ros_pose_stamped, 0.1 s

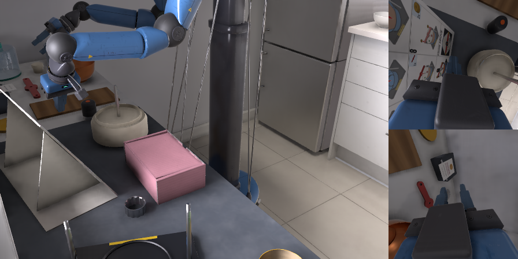R 553 -326 1010, 86 7 -50, 50 3 87, 33. L 606 146 957, 7 -46 -88, -99 -16 0, 0. Base. Camera 792 1198 1421, -46 -74 -48, -85 53 -1
right_pose: {position: {x: 0.5529, y: -0.3256, z: 1.0099}, orientation: {x: 0.590, y: 0.634, z: 0.369, w: 0.338}}
right_gripper: {position: 0.0330}
left_pose: {position: {x: 0.6056, y: 0.1457, z: 0.9567}, orientation: {x: 0.738, y: -0.630, z: 0.182, w: 0.158}}
left_gripper: {position: 0.0000}
base: {forward: 0.0000, left: 0.0000, turn_left: 0.000}

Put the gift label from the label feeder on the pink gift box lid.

right_pose: {position: {x: 0.5576, y: -0.3261, z: 1.0035}, orientation: {x: 0.590, y: 0.634, z: 0.369, w: 0.338}}
left_pose: {position: {x: 0.6059, y: 0.1451, z: 0.9566}, orientation: {x: 0.738, y: -0.630, z: 0.181, w: 0.158}}
base: {forward: 0.0002, left: -0.0004, turn_left: 0.000}
